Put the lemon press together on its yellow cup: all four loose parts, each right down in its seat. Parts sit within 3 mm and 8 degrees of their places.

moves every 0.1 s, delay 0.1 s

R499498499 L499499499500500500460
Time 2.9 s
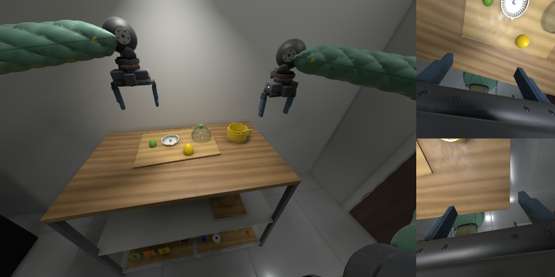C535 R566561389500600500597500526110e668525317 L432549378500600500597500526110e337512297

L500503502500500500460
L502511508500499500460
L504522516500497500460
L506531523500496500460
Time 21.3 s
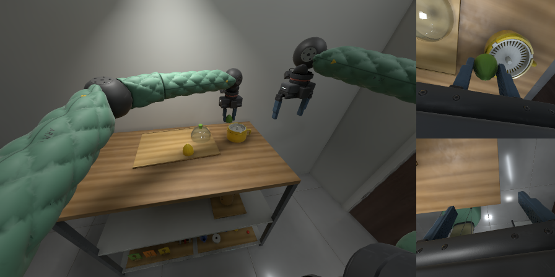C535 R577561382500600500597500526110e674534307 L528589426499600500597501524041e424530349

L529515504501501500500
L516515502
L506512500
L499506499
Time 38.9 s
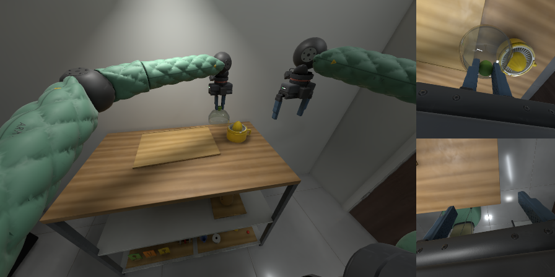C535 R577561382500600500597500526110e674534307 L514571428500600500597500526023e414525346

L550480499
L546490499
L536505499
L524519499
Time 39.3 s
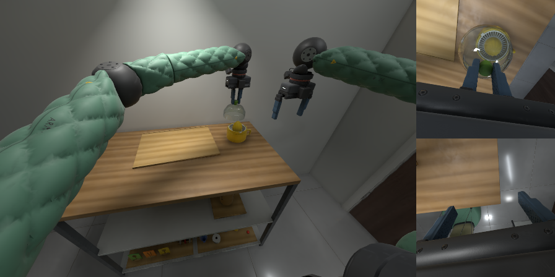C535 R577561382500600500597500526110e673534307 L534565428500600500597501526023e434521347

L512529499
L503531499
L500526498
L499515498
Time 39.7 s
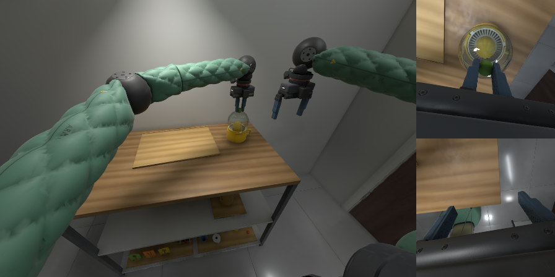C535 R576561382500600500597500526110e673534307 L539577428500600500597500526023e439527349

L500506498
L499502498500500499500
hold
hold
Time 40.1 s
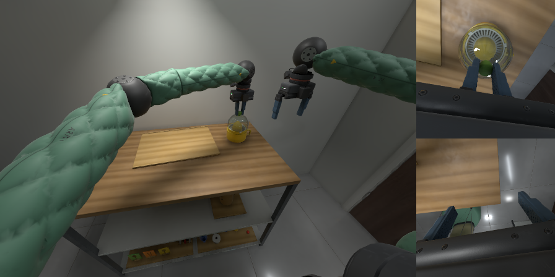C535 R576561381500600500597500526110e673534307 L539581428501600500597499526023e438530349

L499498499
L499499499
L499501498
L498502498500500501500
L498503499
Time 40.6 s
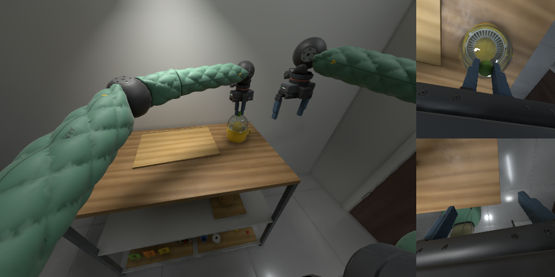C535 R576561381500600500597500526110e673534307 L539581428501600500597499526023e438530349

L499503499
L499503498
L499503498
L499503499
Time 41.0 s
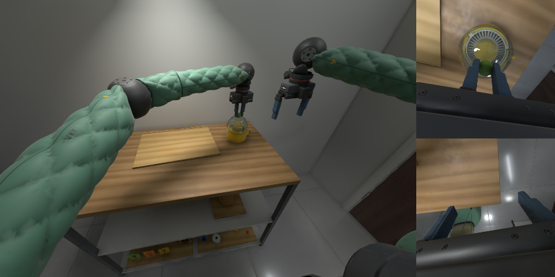C535 R576561381500600500597500526110e673534307 L538583428500600500597500526023e438531349

L500503499
L500503499
L499503499
L499502499
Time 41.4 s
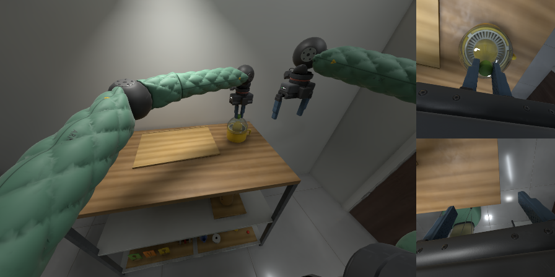C535 R576561381500600500597500526110e673534307 L539585428500600500597500526023e438532350

L499500498
L499498498
hold
hold
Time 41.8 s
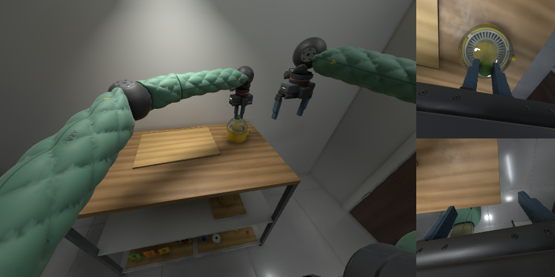C535 R576561382500600500597500526110e673534307 L538586428500600500597500526023e438532350

hold
hold
hold
L499498499500500500520
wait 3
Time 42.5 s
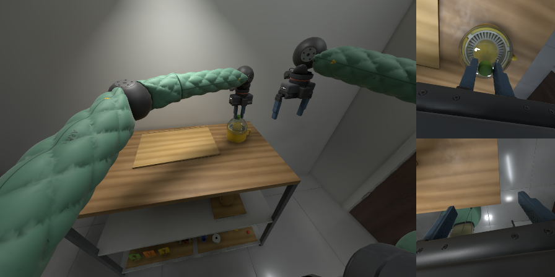C535 R576561381500600500597500526110e673534307 L538586428500600500597500526039e438532350

L500493498500500499540
L500483498500500499540
L498472496500500500521
L495464489
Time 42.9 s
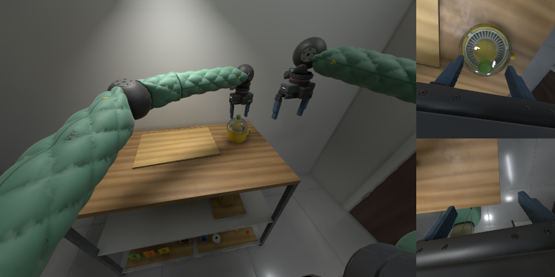C535 R576561381500600500597500526110e673534307 L539583428500600500597500526082e438531349

L491462483
L489466480
L490474480
L492483484500500500500
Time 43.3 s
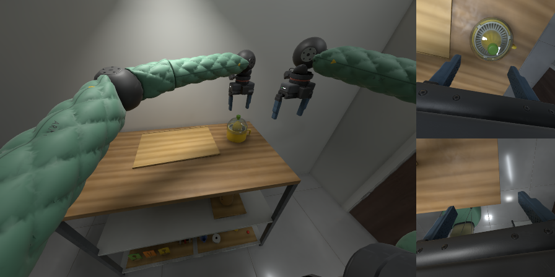C535 R576561381500600500597500526110e673534307 L536569423500600500597500526085e433523348

L496490489
L497495494
hold
hold
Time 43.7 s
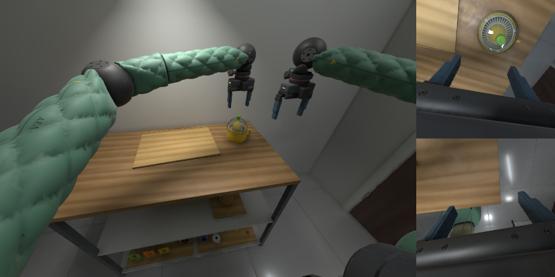C535 R577561382500600500597500526110e673534307 L534565418500600500597500526085e428520347

hold
hold
hold
hold
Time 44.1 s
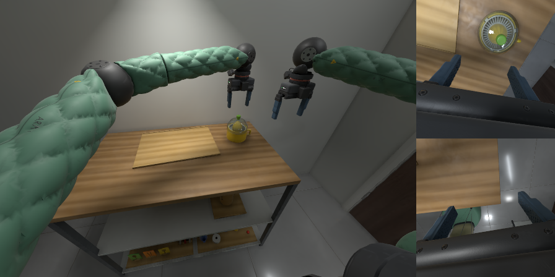C535 R577561382500600500597500526110e673534307 L534565418500600500597500526085e428521347

hold
hold
hold
hold
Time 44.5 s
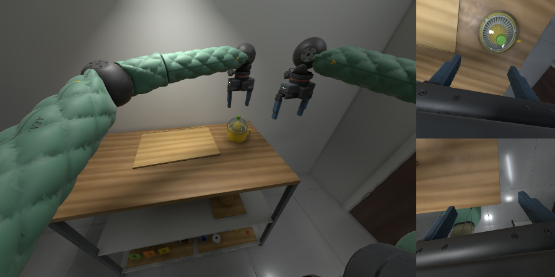C535 R577561382500600500597500526110e673534307 L534565418500600500597500526085e428521347

done
